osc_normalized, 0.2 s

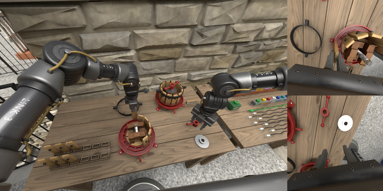R 400 -350 211, 0 1 -100, -83 -56 0, 50. L 553 5 207, 0 -1 -100, -100 -6 0, 11. Base. Camera 130 -10 777, 68 -8 -73, -12 -99 0

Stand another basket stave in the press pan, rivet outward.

[0.000, 0.000, 0.000, 0.000, 0.000, 0.000, 0.10, 0.000, 0.000, 0.000, 0.000, 0.000, 0.000, 1.00, 0.000, 0.000, 0.000]
